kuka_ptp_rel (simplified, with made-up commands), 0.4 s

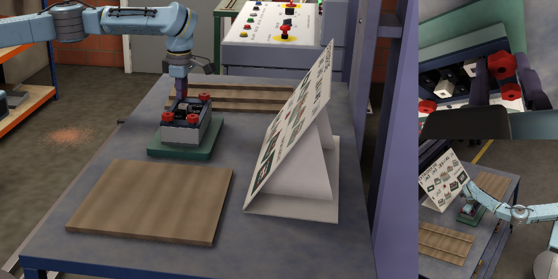R joints -41 87 -94 59 50 117 129, 708 180 101, 0 0 -100, 11 99 0, 29. Torso joints 577. Base. Camera 1025 -1158 615, -16 89 -43, 98 18 0

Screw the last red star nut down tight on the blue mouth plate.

PTP_REL {A1 -0.94, A2 2.50, A3 -5.29, A4 2.10, A5 1.65, A6 5.18, A7 23.85}
GRIP(0.0)
SET_torso({t1 -2.0})
